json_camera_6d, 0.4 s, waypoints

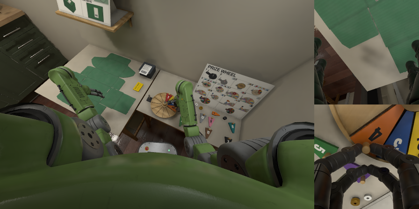R 163 21 806, 5 45 89, -28 -85 44, 6, tips 19 -11 147, 18 11 146, -18 7 144, -18 -4 144. L -455 -29 731, 0 43 90, 81 -53 25, 126, tips 18 74 147, 18 -74 147, -18 -74 147, -18 74 147. Base. Camera 794, 0 -43 -90
{"right": {"position": [0.163, 0.021, 0.806], "rotation": [-0.958, 0.276, -0.081, -0.283, -0.851, 0.443], "gripper": 0.006, "thumb": [0.019, -0.011, 0.147], "index": [0.018, 0.011, 0.146], "middle": [-0.018, 0.007, 0.144], "ring": [-0.018, -0.004, 0.144]}, "left": {"position": [-0.455, -0.029, 0.731], "rotation": [-0.582, -0.735, 0.349, 0.813, -0.526, 0.249], "gripper": 0.126, "thumb": [0.018, 0.074, 0.147], "index": [0.018, -0.074, 0.147], "middle": [-0.018, -0.074, 0.147], "ring": [-0.018, 0.074, 0.147]}, "base": [0.000, 0.000, 0.000]}

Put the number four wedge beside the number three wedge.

{"right": {"position": [0.165, 0.024, 0.813], "rotation": [-0.959, 0.253, -0.127, -0.283, -0.871, 0.402], "gripper": 0.000, "thumb": [0.019, 0.000, 0.142], "index": [0.018, -0.006, 0.139], "middle": [-0.018, -0.003, 0.140], "ring": [-0.018, 0.006, 0.139]}, "left": {"position": [-0.455, -0.029, 0.730], "rotation": [-0.582, -0.735, 0.348, 0.813, -0.526, 0.250], "gripper": 0.126, "thumb": [0.018, 0.074, 0.147], "index": [0.018, -0.074, 0.147], "middle": [-0.018, -0.074, 0.147], "ring": [-0.018, 0.074, 0.147]}, "base": [0.000, 0.000, 0.000]}
